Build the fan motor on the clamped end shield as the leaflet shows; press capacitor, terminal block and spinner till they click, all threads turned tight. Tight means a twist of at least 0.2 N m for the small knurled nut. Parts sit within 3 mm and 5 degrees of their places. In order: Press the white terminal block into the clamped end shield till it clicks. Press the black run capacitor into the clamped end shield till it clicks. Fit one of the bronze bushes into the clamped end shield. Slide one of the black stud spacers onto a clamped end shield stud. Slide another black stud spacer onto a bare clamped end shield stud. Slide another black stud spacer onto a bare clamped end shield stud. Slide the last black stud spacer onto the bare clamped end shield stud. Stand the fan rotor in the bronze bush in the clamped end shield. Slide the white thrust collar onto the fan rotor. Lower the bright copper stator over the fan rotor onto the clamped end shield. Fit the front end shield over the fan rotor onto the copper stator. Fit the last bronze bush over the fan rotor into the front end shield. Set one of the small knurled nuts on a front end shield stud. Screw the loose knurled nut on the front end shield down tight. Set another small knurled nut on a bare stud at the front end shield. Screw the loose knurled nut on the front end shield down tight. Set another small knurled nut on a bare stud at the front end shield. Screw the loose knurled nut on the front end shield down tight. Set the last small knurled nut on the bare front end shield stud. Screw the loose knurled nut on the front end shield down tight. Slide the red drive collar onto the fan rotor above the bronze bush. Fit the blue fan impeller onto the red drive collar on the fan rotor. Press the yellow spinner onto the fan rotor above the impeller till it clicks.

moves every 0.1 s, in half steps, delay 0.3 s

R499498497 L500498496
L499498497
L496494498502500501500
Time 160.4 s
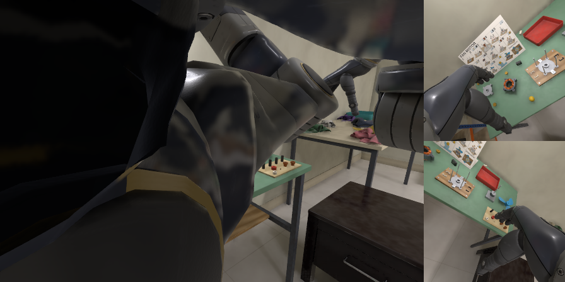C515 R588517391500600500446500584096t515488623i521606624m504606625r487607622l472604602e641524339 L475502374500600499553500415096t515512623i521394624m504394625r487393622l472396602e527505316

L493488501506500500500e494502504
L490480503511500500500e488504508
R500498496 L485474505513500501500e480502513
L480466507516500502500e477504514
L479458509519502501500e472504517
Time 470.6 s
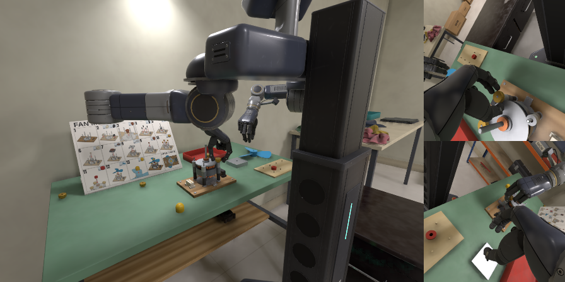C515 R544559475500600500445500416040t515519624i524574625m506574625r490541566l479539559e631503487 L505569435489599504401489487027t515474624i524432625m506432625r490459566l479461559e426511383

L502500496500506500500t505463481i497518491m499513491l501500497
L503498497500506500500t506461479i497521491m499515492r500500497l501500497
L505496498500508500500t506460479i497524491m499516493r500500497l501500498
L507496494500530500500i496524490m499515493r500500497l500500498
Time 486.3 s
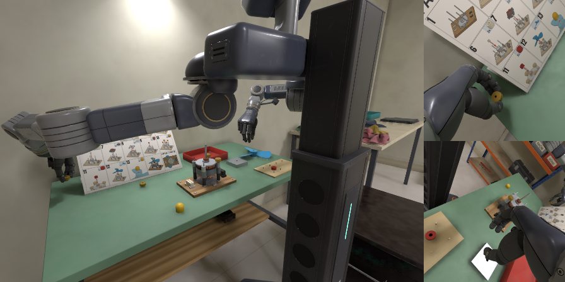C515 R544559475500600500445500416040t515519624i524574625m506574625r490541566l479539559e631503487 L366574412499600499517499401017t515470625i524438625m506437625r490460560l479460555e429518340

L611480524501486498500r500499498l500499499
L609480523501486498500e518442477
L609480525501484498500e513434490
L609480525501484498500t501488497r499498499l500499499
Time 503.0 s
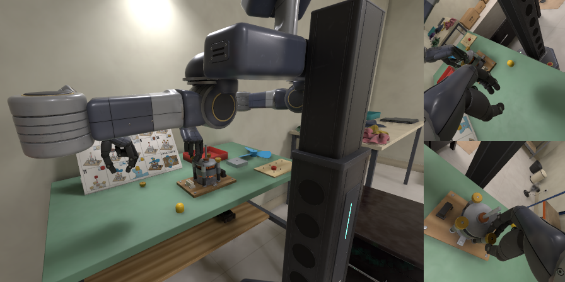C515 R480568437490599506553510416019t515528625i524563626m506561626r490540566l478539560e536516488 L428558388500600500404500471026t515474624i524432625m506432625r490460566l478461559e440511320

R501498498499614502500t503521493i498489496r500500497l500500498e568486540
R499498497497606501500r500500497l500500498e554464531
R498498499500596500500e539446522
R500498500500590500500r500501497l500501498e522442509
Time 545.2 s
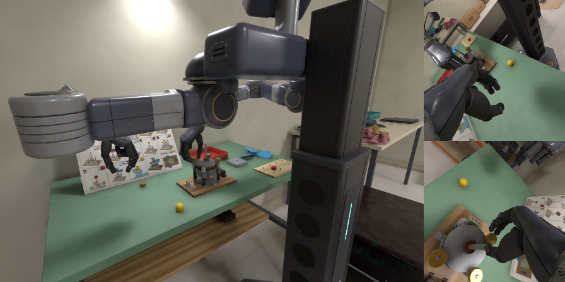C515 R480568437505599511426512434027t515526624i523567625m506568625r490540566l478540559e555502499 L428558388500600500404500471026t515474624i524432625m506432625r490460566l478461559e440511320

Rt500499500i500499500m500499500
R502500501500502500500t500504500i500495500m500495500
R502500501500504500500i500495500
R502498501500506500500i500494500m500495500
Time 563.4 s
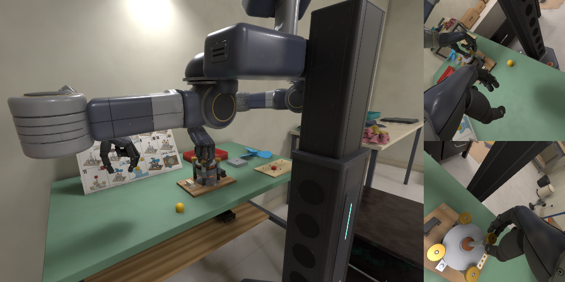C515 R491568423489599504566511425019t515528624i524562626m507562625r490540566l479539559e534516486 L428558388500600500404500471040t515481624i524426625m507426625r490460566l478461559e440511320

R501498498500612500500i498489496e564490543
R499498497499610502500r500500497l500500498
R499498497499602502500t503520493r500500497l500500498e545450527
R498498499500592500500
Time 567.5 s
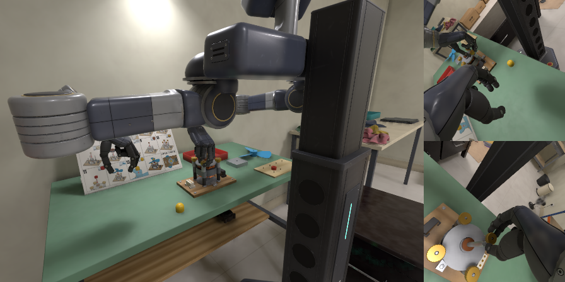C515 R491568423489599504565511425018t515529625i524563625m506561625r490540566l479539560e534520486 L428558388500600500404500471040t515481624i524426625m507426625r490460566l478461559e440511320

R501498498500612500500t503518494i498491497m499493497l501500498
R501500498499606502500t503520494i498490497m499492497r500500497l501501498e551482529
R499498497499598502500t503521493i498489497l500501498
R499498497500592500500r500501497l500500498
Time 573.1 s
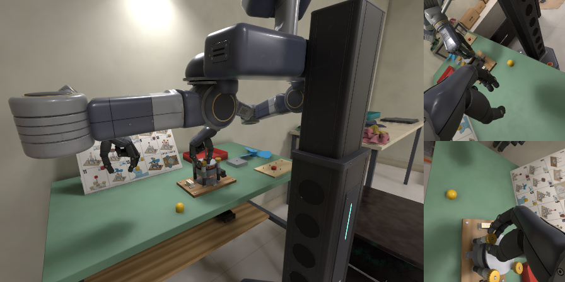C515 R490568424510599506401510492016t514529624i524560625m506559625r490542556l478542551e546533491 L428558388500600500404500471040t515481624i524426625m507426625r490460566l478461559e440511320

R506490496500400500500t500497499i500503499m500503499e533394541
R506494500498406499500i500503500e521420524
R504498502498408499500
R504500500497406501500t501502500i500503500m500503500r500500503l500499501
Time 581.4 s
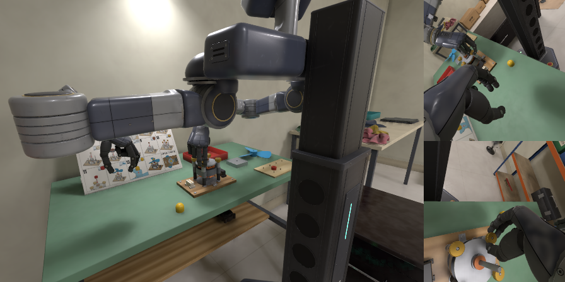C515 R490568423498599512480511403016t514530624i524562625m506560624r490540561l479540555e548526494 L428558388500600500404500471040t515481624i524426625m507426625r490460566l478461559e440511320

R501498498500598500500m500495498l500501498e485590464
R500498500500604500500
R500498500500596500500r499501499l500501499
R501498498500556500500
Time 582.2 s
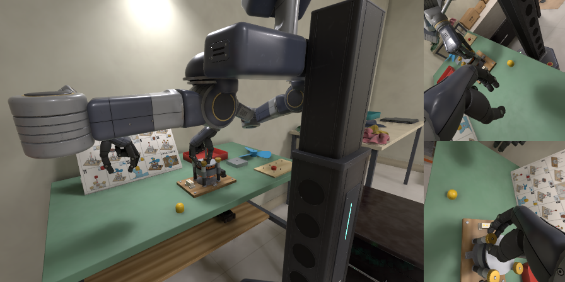C515 R490568424510599505401510492016t513529624i524560625m506559624r490542557l478542551e547537490 L428558388500600500404500471040t515481624i524426625m507426625r490460566l478461559e440511320

Rt505513497i498494498m500497499
R502498496501496498500t501503500i500499500m500499500r500500501
R502496496501480498500t500499500i500501500m500501500r500499500
R504492495501440498500t500498500i500502500m500503500
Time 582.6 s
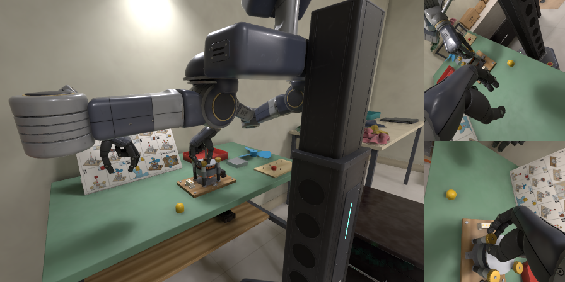C515 R490568424509599506401510493016t513529624i524560625m506559624r490542556l478542551e547537489 L428558388500600500404500471040t515481624i524426625m507426625r490460566l478461559e440511320

R506488496501406498500t500498500i500503500e535458536
R505492498500396500500e529414544
R504496502500400500500e515432528
R504498502498402499500i500501500m500502500r500500501
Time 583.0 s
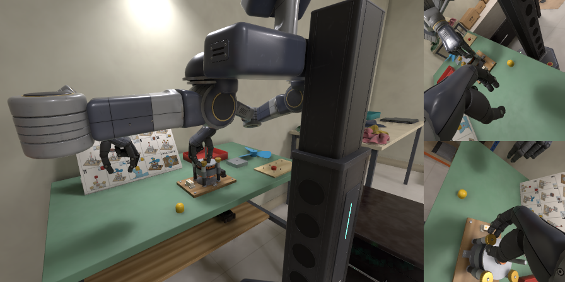C515 R490567423508599509408511463021t513525624i524562625m506562625r490542556l478542551e549536491 L428559388500600500404500471040t515481624i524426625m507426625r490460566l478461559e440511320

R504500500498400499500t501502500i500502500m500503500r500499504l500499501
R507500499498396499500t502502500m500503501r500499503l501498505e461510478
R506500500500388500500t502502500m500503501r500499506l500499504
R506502502500384500500l500499503e436492461
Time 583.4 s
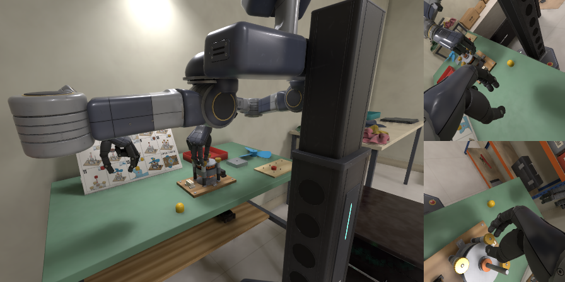C515 R490566423500599512459511410024t513525625i524564625m506563625r490541557l478542551e552525496 L428558388500600500404500471040t515481624i524426625m507426625r490460566l478461559e440511320

R506508502500382500500m500501500r500499503l501498503
R504510502500404500500r500500502l501499503
R504506500500452500500r500500502
hold
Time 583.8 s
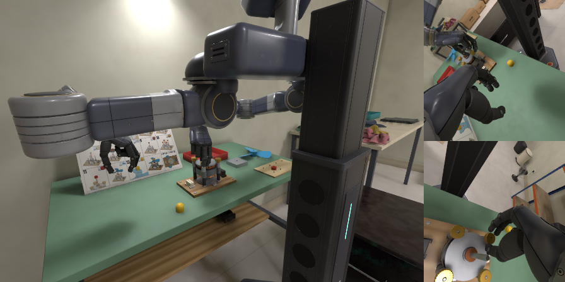C515 R490567423491599508541511409024t514527625i524566625m506566626r490540563l478540556e541526490 L428558388500600500404500471040t515481624i524426625m507426625r490460566l478461559e440511320

R504500502502498501500r500500502l500500501
Rl500500501
hold
R501500498500502500500t500506500i500495500m500495500
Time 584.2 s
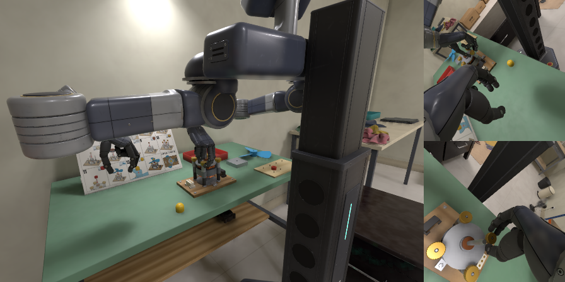C515 R491568423489599504568510427024t515527625i524566625m506566625r490540565l479539558e534525484 L428559388500600500404500471040t515481624i524426625m507426625r490460566l478461559e440511320

R503500499500504500500
R504498500500506500500t500503500i500495500m500495500e501494503
R504498500500506500500t501500500i499500500m500495500
R503500499500506500500t501500499m500494499
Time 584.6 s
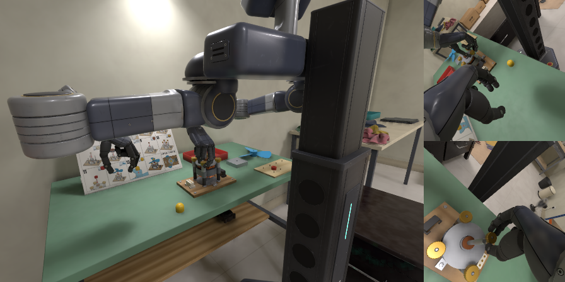C515 R490568423489599504567510427020t515529625i524564626m506564626r490540566l479539559e534525484 L428559388500600500404500471040t515481624i524426625m507426625r490460566l478461559e440511320

R503500499500506500500t501510497i499495498m500497498r500501499
R502500501499526502500t502519495i499491498m500495497r500500497l501501498
R500500500499570502500t502519495e543510533
R501498498500602500500i499492498r500500497l501500497
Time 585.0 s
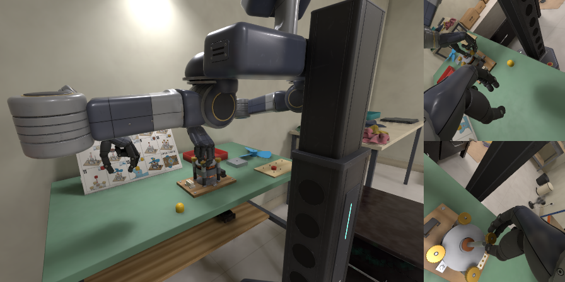C515 R491568423490599505564510424019t514527625i524563626m506560626r490540566l479539559e534524485 L428558388500600500404500471040t515481624i524426625m507426625r490460566l478461559e440511320

R501498498500612500500i498491497m499493497r500500497l500500498
R501498498500612500500t504519494i498490496r500500497l500500498e559500535
R501498498500606500500t504521493i498489496m499491496r500500497l500500498
R501498498499602502500t505522493r500500497l500501498
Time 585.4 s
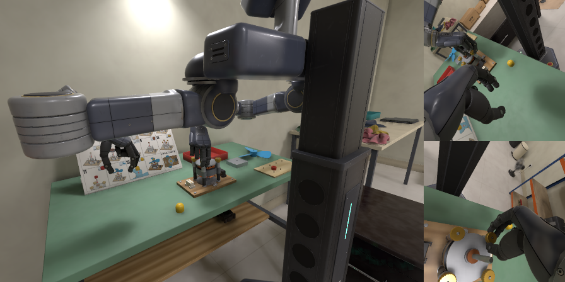C515 R490568423494599510513511401016t513530624i524562626m507561625r490540563l479539557e542526491 L428558388500600500404500471040t515481624i524426625m507426625r490460566l478461559e440511320

R501498498499598502500l500501498e516518502
R502498496500596500500r500501498l500501498e496570477
R499498497502600501500e476584458
R499498497502606501500
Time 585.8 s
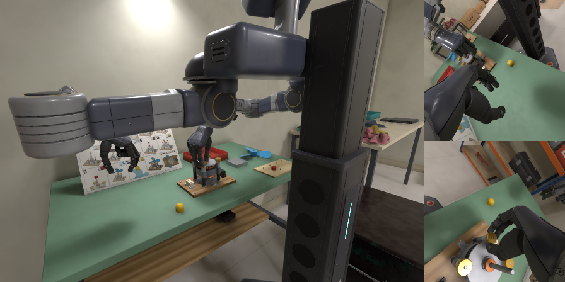C515 R490568424503599512439511422015t513530624i524561625m506560625r490540559l479540554e553525497 L428558388500600500404500471040t515481624i524426625m507426625r490460566l478461559e440511320

R499498497501580503500r500501498l500501498
R500498496501536503500
hold
Rt507523493m500493497r499502499
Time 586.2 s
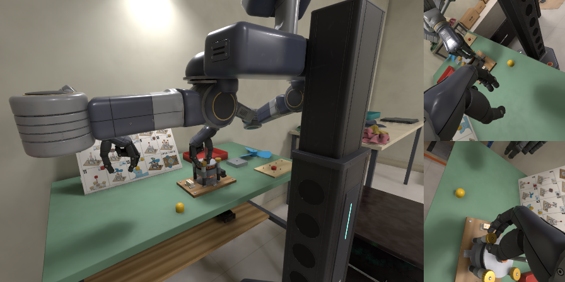C515 R490568424510599506402511484015t513530625i524561625m506559625r490541558l478541552e549538490 L428558388500600500404500471040t515481624i524426625m507426625r490460566l478461559e440511320

Rt507522493i498491497r499501500
Rt503511498i499496499m500497499
R502498496501496498500t499500500i501500500m499500500r501499500
R502494496501466498500t500499500i500502500m500502500
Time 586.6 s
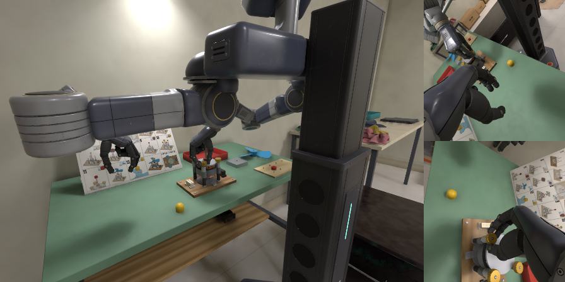C515 R490568424510599506401510493015t512530625i524560625m506559625r490542556l478542551e547539489 L428558388500600500404500471040t515481624i524426625m507426625r490460566l478461559e440511320

R502490494501422498500t500498500i500503500m500503500
R503488497500398500500t501497500i500504500m500504500e534452540
R504492500499398502500t500498499e523410544
R506496502499402502500e509434525
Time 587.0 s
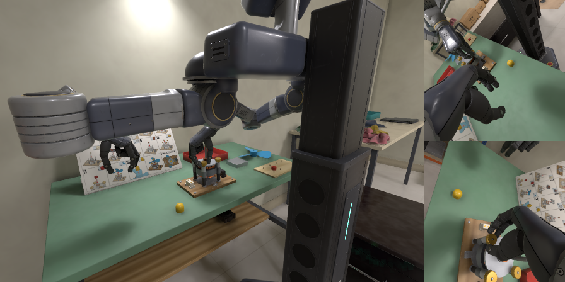C515 R490567423510599508404511474020t512527625i524562625m505561625r491542556l478542551e548538489 L428559388500600500404500471040t515481624i524426625m507426625r490460566l478461559e440511320

R504500502500400500500t501500500m500502500r500499502l500499501
R504500500498398499500t502502500i500501500m501502500r499499506l501498505
R505498498498392499500r499500505l500499504e456504476
R506500500500386500500t502502500r499500503l501498504
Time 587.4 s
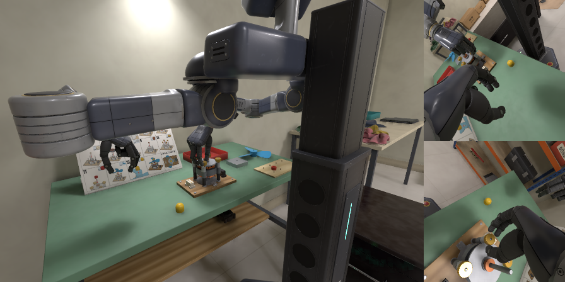C515 R490566423501599512449511415026t512524624i524565625m505564625r491541556l478542550e552526496 L428559388500600500404500471040t515481624i524426625m507426625r490460566l478461559e440511320

R506504502500384500500r500500502l500499504
R506510502500386500500t501501500r500500502l501499504e434486454
R504510500500422500500r500500502l500500503
R503504499500468500500r500500502
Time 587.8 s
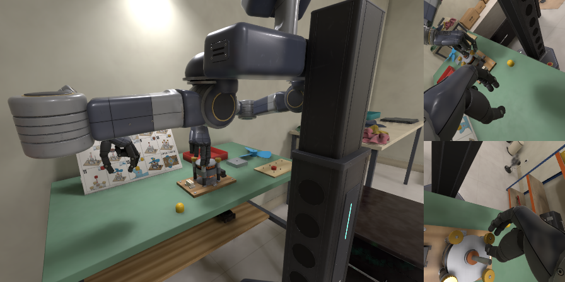C515 R490566423492599509528511405025t514526625i524566625m506566625r490541561l479539556e543526491 L428558388500600500404500471040t515481624i524426625m507426625r490460566l478461559e440511320

R504500502r500500502
Rr500500502
R502500501502502501500t500501500
R503500499
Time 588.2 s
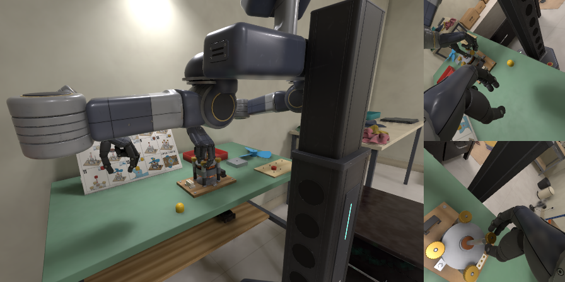C515 R490568423489599503568510427025t515527625i524566625m506566625r490541564l478539559e534525484 L428559388500600500404500471040t515481624i524426625m507426625r490460566l478461559e440511320

Rt500506500i500495500m500495500
R503498499500502500500t500501500
R503500499500506500500i500495500m500495500
R503500499500506500500i499499500m500495500
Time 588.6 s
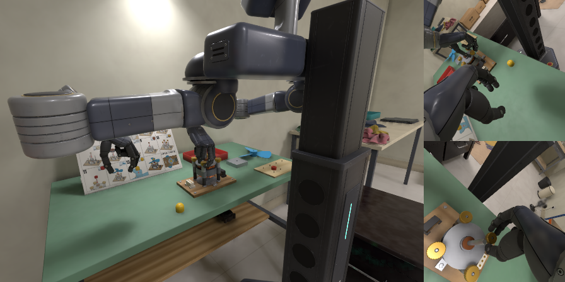C515 R491568423489599504568510427024t515527625i524566625m506566625r490541566l478539559e534525484 L428558388500600500404500471040t515481624i524426625m507426625r490460566l478461559e440511320

R502500501500506500500t500505499i499498500m500499500
R502500501500506500500t501514497i499495498m500497498r500500499l501500499
R502500501499522502500t502518495i499492497m500494496r500500497l501500497
R501500498501564503500e538510528
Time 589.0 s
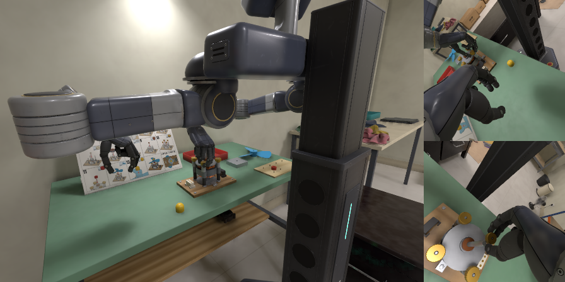C515 R491568423490599504565510425020t515527625i524562626m506561626r490541566l478539559e534525485 L428558388500600500404500471040t515481624i524426625m507426625r490460566l478461559e440511320

R501498498502600501500m500493497r500500497l501500497
R501498498500614500500i498491498r500500497l501501498e565508542
R501498498497614501500t502517495l501501498
R499498497499606502500t503519494i498490497m499492497r500500497l500500498e547492528
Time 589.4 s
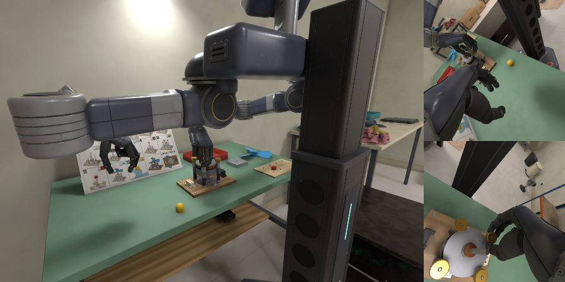C515 R490568423491599509536511407017t515530624i524562625m506561625r490540563l479539557e538526488 L428559388500600500404500471040t515481624i524426625m507426625r490460566l478461559e440511320

R499498497500602500500t504521493i498489496m499491496l500500498
R499498497500602500500r500501497l500500498e516538498
R499498497499602502500m500493497l500501498e500594468
R498498499499606502500e479580457
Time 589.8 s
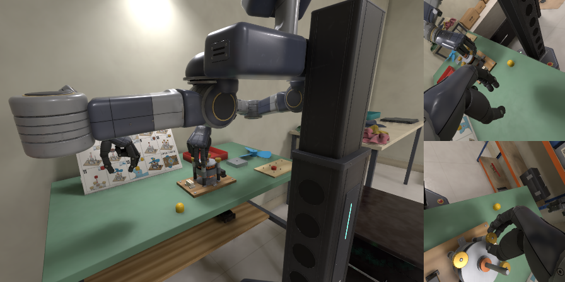C515 R490568424500599513456511411016t514530624i525561625m506560625r490540560l479540554e551527495 L428558388500600500404500471040t515481624i524426625m507426625r490460566l478461559e440511320

R500498500500610500500t505522493i497491497r499501499l500501499
R498498499500578500500
R499498497500534500500
Rt506522493r500501499l500501499
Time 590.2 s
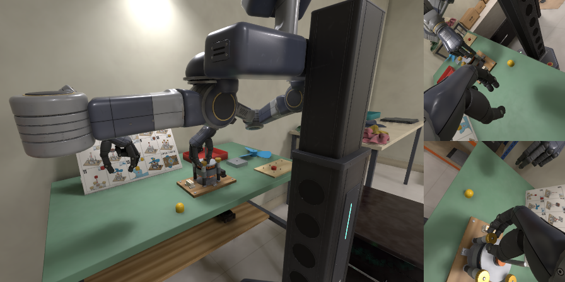C515 R490568424508599508406511468015t513529624i525560625m506560624r490541557l479540552e552539491 L428558388500600500404500471040t515481624i524426625m507426625r490460566l478461559e440511320

hold
Rt506520494i499492497m500494498
R501498498503498499500t503509498i499496499m500497499
R501498498501494498500t499500500i500501500m500501500r500499501l500499501
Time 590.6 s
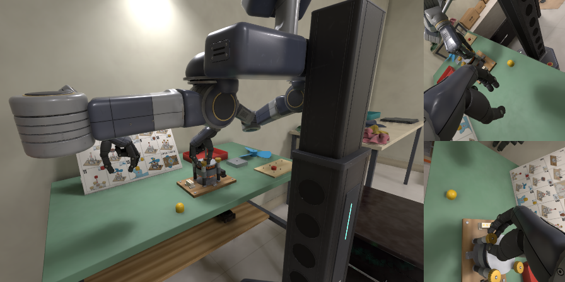C515 R490568424510599505401510493016t513529625i524560625m506560624r490542556l478542551e547541488 L428558388500600500404500471040t515481624i524426625m507426625r490460566l478461559e440511320

R502494496501462498500t500498500i500502500m500502500
R504488495501418498500t500498500i500503500m500503500
R505490498500396500500t500498499i500504500m500503499e534458538
R504494500500394500500e522414546
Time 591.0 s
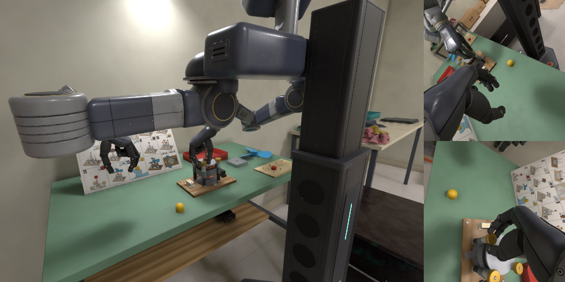C515 R490568423510599506401511488019t512527625i524561625m505561625r490542557l478541551e547540488 L428558388500600500404500471040t515481624i524426625m507426625r490460566l478461559e440511320

R506498502500398500500i500502500m500502500e506426528
R504500502498398499500t501502500m500502501r500500503l501500501
R504500500498396499500t502502500i500501500r500499504l501499505
R507498499498392499500t502502500m501501501e452498474
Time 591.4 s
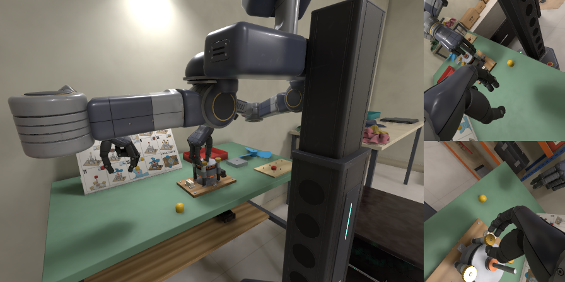C515 R490566423503599513436512424025t513524624i524565625m506564624r490542557l478541552e552530495 L428558388500600500404500471040t515481624i524426625m507426625r490460566l478461559e440511320

R506500500500386500500t501502500m501501500r500499506l500499502
R506506502500382500500l500500502
R506510502500390500500r500500504e433490451
R504508500500432500500e460486471
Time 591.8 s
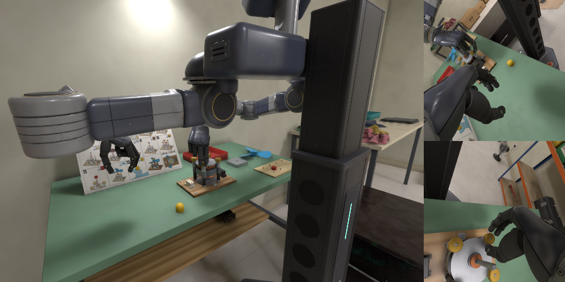C515 R490566423493599510510511401025t514526624i524566625m506566625r490541561l479540556e546527493 L428559388500600500404500471040t515481624i524426625m507426625r490460566l478461559e440511320

Rl500500502
hold
hold
hold
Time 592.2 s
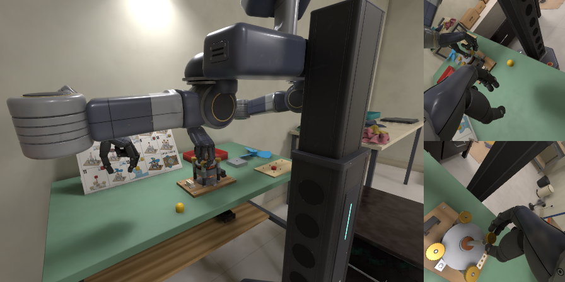C515 R490568423489599504567510427024t514527624i524566625m506566625r490540566l478540557e534525485 L428559388500600500404500471040t515481624i524426625m507426625r490460566l478461559e440511320

Rl501499501
Rt501505500i500496500m500496500
R502498501500502500500
R502498501500504500500t501500500i500495500m500496500
R503500499500506500500t500499500i499500500m500496500
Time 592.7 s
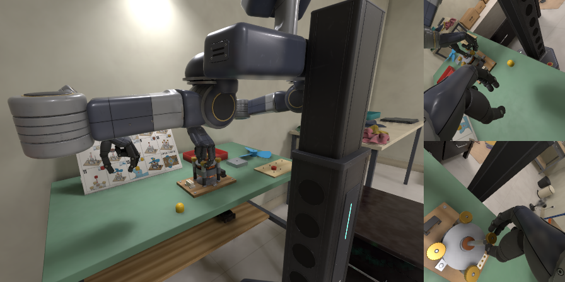C515 R491568423489599504567510427024t514527624i524566625m506566625r490540566l478539559e534525484 L428558388500600500404500471040t515481624i524426625m507426625r490460566l478461559e440511320

R503500499500506500500m500495501
R502500501500506500500i500501500m500495500
R502500501500530500500t501505499i500496499m500499499
R502500501502574501500t501510497i500494498m499497497r500500498l500500498
